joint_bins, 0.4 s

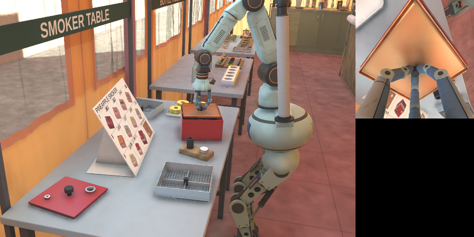R joints -23 8 131 -2 34 -95, 304 142 146, -2 3 -100, -49 87 4, 11, tips 0 -12 146, 11 7 147, -13 8 147. Torso joints 270. Base. Camera 34 1913 785, 20 -91 -37, -97 -22 2

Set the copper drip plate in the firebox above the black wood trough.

129 143 132 127 109 128 0 128 128 128 128 128 128 128 128 128 128 128 128 128
